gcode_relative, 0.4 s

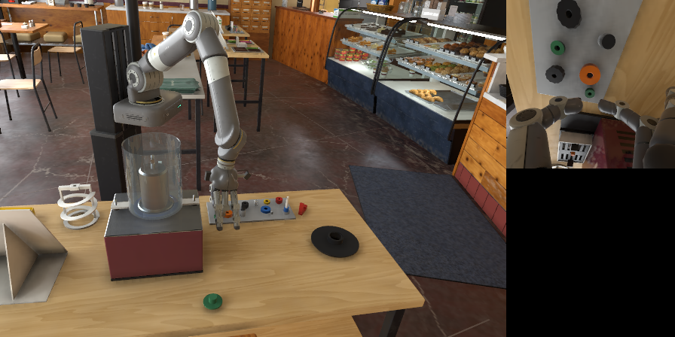R 485 -346 42, -12 -10 -99, 56 -83 2, 24, tips 0 -25 158, 30 125 157, 0 22 160, -30 125 157. Base. Camera 800 -1384 787, -16 87 -47, 97 21 6

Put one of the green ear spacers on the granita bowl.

G91 G1 X-1.3 Y-0.5 Z-23.2 A0.0 B0.0 C0.0 S24.3
